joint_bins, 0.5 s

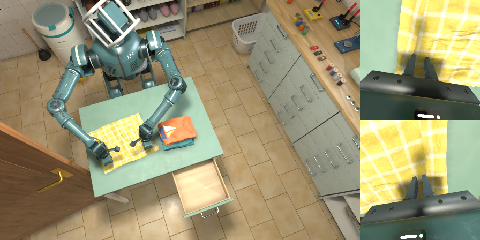R joints 92 31 -108 69 -80 71 -66, 578 -205 815, 3 5 -100, 98 21 5, 13. L joints 94 11 -112 69 -75 62 -27, 551 12 816, 7 -17 -98, -99 -16 -4, 23. Torso joints 317. Base. Camera 1015 108 2184, -39 10 -92, 26 97 0

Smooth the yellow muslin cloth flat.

125 120 130 111 131 130 120 120 126 125 130 115 131 132 118 120 128 128 128 128
